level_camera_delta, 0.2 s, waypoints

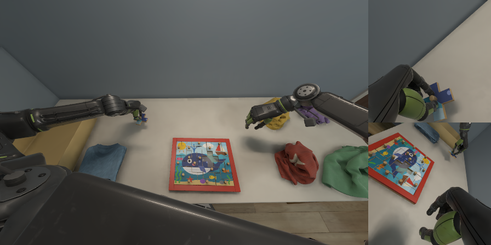R 323 485 324, -1 100 1, -100 -1 7, 15, tips 15 26 125, 15 67 126, 6 44 74, -10 40 66, -21 39 60. L -242 523 419, -1 100 1, -6 1 -100, 1, tips 15 -34 124, 16 -57 126, 7 -43 71, -10 -41 63, -21 -39 57. Base. Camera 604, 0 81 59, 100 0 0

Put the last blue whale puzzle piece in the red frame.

R501500500501501499500t500500500i500501500m500500500r500500499l500500500 L541500485500535499499t501497499i501503499m500500500r500500500l500500500 B500500500
